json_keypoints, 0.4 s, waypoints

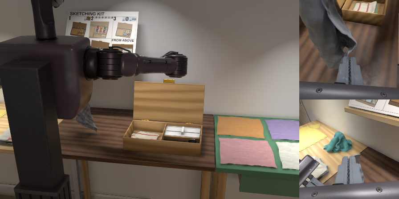R 480 50 345, 61 69 -39, 74 -67 -2, 2. L 421 118 192, 26 -72 -65, -97 -22 -14, 2. Base. Camera -1003 -557 814, 92 16 -36, 17 -99 -1
{"right": {"points": [406.4, -33.1, 390.9, 471.7, 57.1, 344.8, 487.7, 42.7, 344.4]}, "left": {"points": [389.7, 204.3, 269.9, 410.2, 115.9, 190.7, 431.1, 120.7, 193.7]}, "base": [0.0, 0.0, 0.000]}

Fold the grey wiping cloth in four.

{"right": {"points": [398.6, -29.0, 387.9, 479.4, 48.9, 344.1, 491.3, 31.6, 340.4]}, "left": {"points": [389.1, 207.4, 285.6, 418.0, 125.8, 201.9, 437.0, 130.5, 206.3]}, "base": [0.0, -0.2, 0.000]}
